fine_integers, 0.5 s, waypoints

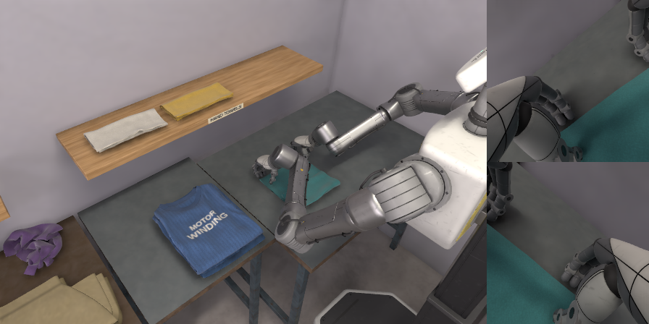R 669 -124 17, -1 0 -100, 100 5 -1, 42, tips 14 22 134, 25 79 135, 7 80 135, -11 80 131. L 677 55 17, 0 0 -100, -100 9 0, 42, tips 14 -22 134, 25 -80 135, 6 -80 135, -11 -80 131. Base. Camera -128 865 1139, 57 -48 -67, -64 -77 0
66915,-12444,1699,-21580,-22676,129,4168,1381,2154,13399,2488,7907,13489,672,7976,13509,-1112,8048,13124,67710,5502,1738,21185,-23175,47,4163,1387,-2190,13397,2473,-7961,13516,645,-7985,13528,-1118,-8039,13149,0,0,0

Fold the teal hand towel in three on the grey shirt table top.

66743,-12488,1395,-21683,-22772,-145,3419,1481,2556,13400,2488,7607,13489,672,7576,13509,-1112,7648,13124,67596,5513,1339,21200,-23165,43,3124,1484,-3169,13196,2472,-7544,13416,645,-7739,13426,-1118,-7495,13148,0,-19,-1
